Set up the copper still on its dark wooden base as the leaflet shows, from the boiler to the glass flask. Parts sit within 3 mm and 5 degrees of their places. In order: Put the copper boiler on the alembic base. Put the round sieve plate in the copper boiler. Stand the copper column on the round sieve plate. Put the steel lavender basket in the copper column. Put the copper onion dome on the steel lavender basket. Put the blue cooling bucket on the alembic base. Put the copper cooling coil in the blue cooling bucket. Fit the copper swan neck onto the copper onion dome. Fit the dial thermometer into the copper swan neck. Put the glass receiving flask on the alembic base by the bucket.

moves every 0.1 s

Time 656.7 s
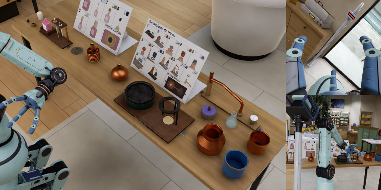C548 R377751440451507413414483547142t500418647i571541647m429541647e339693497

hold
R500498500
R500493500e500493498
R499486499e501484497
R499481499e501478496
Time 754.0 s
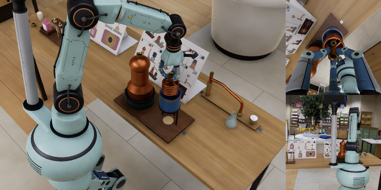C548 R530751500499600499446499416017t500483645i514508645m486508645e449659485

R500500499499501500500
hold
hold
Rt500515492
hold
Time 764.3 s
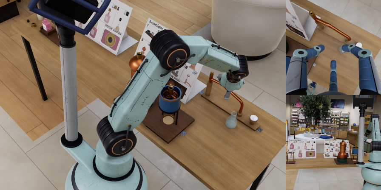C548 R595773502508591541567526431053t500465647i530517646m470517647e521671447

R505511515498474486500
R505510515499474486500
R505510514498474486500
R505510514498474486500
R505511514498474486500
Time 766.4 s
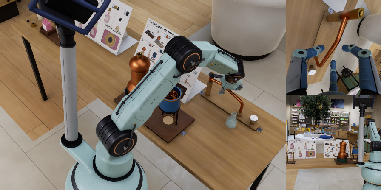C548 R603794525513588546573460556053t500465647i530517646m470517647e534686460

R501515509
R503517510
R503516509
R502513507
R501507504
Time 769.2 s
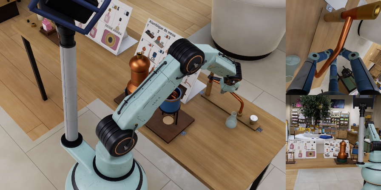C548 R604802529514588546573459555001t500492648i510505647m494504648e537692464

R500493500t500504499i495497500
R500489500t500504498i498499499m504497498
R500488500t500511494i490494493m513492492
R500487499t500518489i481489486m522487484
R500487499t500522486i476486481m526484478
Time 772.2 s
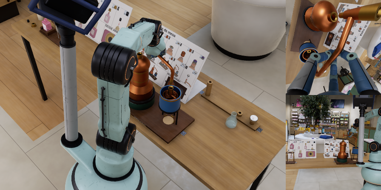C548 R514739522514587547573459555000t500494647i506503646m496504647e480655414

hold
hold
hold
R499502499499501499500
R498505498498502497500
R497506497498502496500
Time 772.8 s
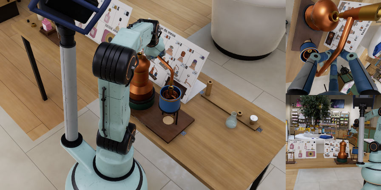C548 R514740521517588545572458555000t500494647i506503646m496504647e480655414

R497505498499501496500
hold
hold
hold
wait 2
R500501499
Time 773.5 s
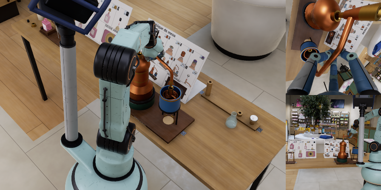C548 R513741521520588544572456555000t500494647i506503646m496504647e481655414

R500503499499500500500
R500504499
R500505500
R500505500
R500505499
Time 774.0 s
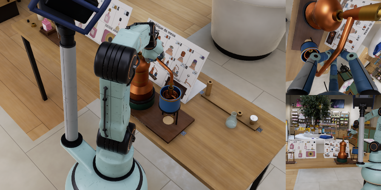C548 R513743521520588544572457555000t500494647i506503646m496504647e481655415

R500504499
R500504500
R500505500
R500505500
R500504500
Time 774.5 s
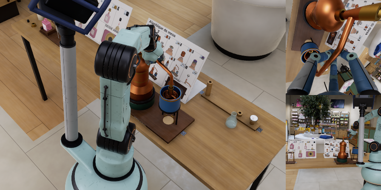C548 R513746520520588544572457555000t500494647i506503646m496504647e481655416

R500504500
R500505500
R500505500
R500504500
hold
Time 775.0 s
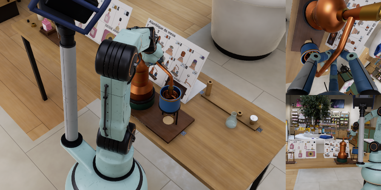C548 R514748521520588544572457555000t500494647i506503646m496504647e482655417

Rt500520487
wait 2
Rt500516490i482490486m521487483
Rt500497497i499500495m502497494
Rt500477500i519511500m480510499
Rt500472501i526516502m475513500
Rt500474501i523514503m475515502
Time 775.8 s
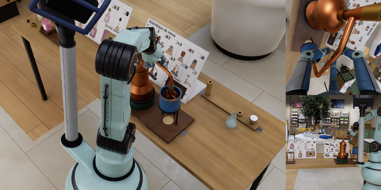C548 R513749520520588544572457555029t500475647i520511646m482510646e482655417

Rm485509501
hold
hold
hold
hold
R499496497
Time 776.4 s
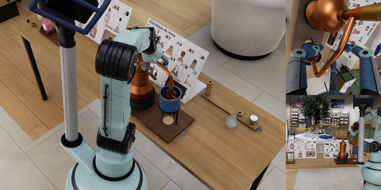C548 R513749520520588544572457555059t500462646i533519647m468519647e482655417

R497488493
R496481490
R497478489500501500500
R507480490499503501500
R524483492497505501500
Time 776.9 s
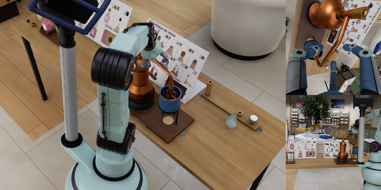C548 R513739516520588543573457554059t500462646i533519647m468519647e479656409

R540484494495508502500
R550485493493510502500
R556490492494511503500
R558499491496512503500
R557511491499512503500
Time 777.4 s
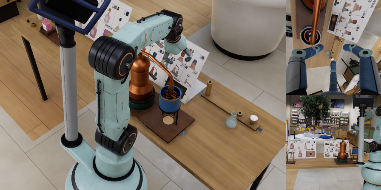C548 R540734511521593531584467543060t500462646i533519647m468519647e479655421

R553523492502510502500
R550531492504509502500
R547536491505509502500
R546538492504509502500
R545538492503509502500
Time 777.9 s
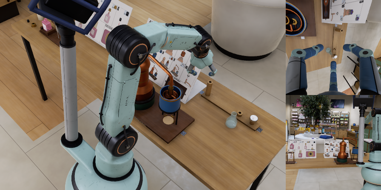C548 R564748507521592533591470528060t500462646i533519647m468519647e491657435

R545538492502509503500
R545538492500508503500
R545538493498508504500
R546539493497508504500
R546539493495508504500
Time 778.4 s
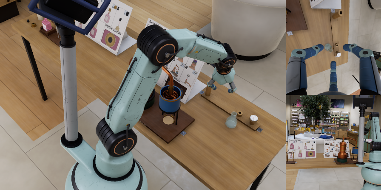C548 R588768503518593530596477513060t500462646i533519647m468519647e513667447

R546539493494508505500
R545539494493508506500
R544540494492508506500
R543542494491508505500
R540542494491507505500
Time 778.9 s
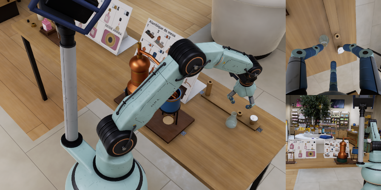C548 R615792498510599514600490500060t500462646i533519647m468519647e539689456

R538543495492506506500
R535541495492506506500
R529536496493505505500
R521528497495504503500
R512516498497502501500
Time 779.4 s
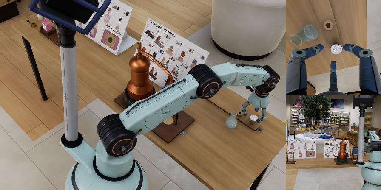C548 R631811495500600501600500491060t500462646i533519647m468519647e556722460

R505506500
R501501501500500500500
hold
R500500500
hold
hold
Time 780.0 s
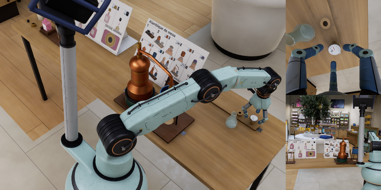C548 R633813495499600499599501490060t500462646i533519647m468519647e557726461

R501505502501500499500
R502510504
R502513503501499499500
R501513502
R500508500
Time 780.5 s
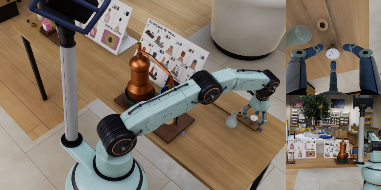C548 R633818496500600500600500491060t500462646i533519647m468519647e558729461

hold
hold
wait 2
Rt500505500i496497500m504497500
hold
Rt500505500i496498500m505497500
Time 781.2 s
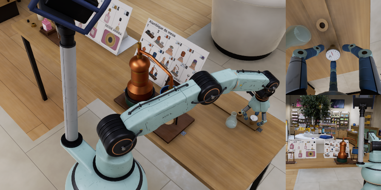C548 R633819496500600500600500491055t500464646i531518647m469518647e558729461

Rt500505500i495498500m505497500
Rt500505500i496498500m505498500
Rt500505500i496497500m505497500
Rt500505500i496497500m505497500
Rt500505500i496498500m505497500
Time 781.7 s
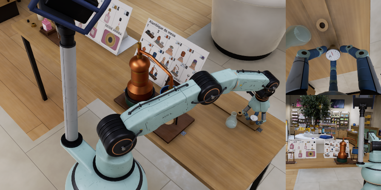C548 R633819496500600500600500491039t500473647i524514647m477514647e558729461

Rt500499500i495498500m501500500
Rt500499500i498499500m500500499
Rt500505498i495497498m507496497
Rt500510497i491495496m512493495
R500498500i490495496
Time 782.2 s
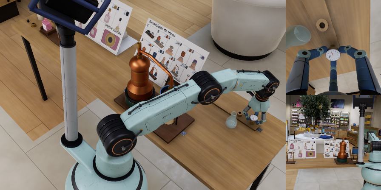C548 R633819496500600500600500491035t500474646i522512647m478513647e558729461

R500493500i490495496
R500489500
R500488500
R499488500
R496488501
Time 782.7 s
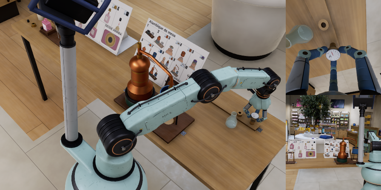C548 R633814496500600500600500491035t500474646i521512646m478513646e557726461

R489485504
R478482507
R467475509
R458469512
R453465514t500510497i488494495m513492495
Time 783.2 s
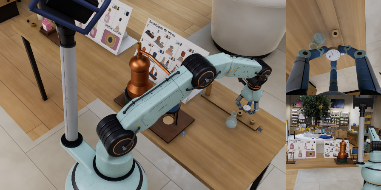C548 R622804499501600500600499491035t500474646i521512646m478513646e548705462

R452463514t500511496i487493494m514491494
R452463514i486493494
R452463514
R452464514m515490493
R452464514
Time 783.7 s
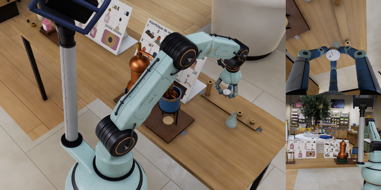C548 R594782508501600500600499491034t500474647i521512646m478513647e528683461

R453463514500499501500
R453463514
R453464514
R452463515
R452463515
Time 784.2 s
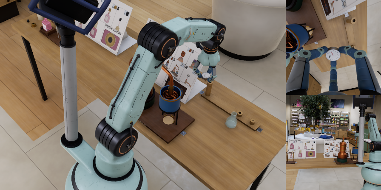C548 R568762515501600500600499492034t500474647i521512646m478513647e510669456

R452463514
R453463514
R453464514
R453463515
R453463515
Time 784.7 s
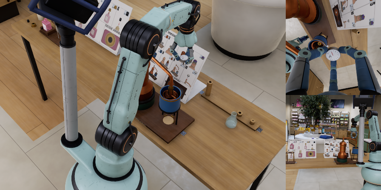C548 R545745522501600500600499492034t500474647i521512646m478513647e497662449

R453463515500501502500
R453464514
R452465515
R450467516
R449476516
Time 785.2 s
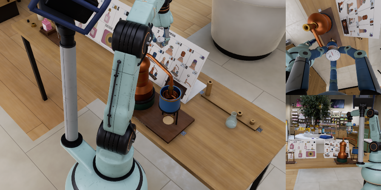C548 R519725530501600500600499491034t500474647i521512646m478513647e490660447

R449490516
R455501514
R468506511
R481507507
R492504503t500510496i490494495m513493494
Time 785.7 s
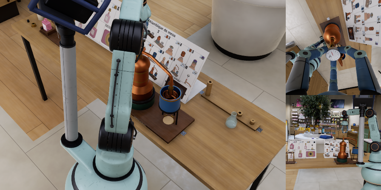C548 R496722537501600500600499491034t500474647i521512646m478513647e487660450

Rt500508497i492495497m511494496
hold
hold
Ri491495496
hold
hold
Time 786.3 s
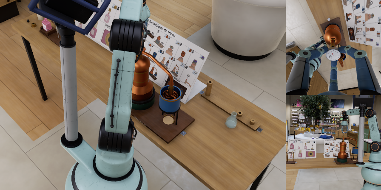C548 R495723537500600500600500491034t500474646i522512646m479514647e487660450

R500501499500501500500
R500503498
R500504498
R500504498
R500505499500501500500
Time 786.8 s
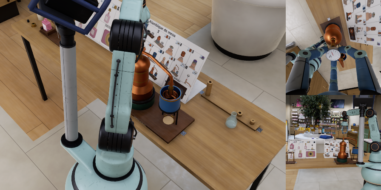C548 R495725536500600500600500490034t500474646i522512646m479514647e487660449

R500505500
R500505500
R500505500i490496496m511493495
R500505500
R500505500
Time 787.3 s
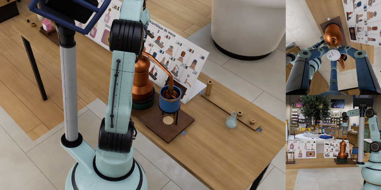C548 R495727536500600500599500489034t500475646i521513646m479514647e487660449

R500505500
R500506500
R500506500
R500505500
R500503500
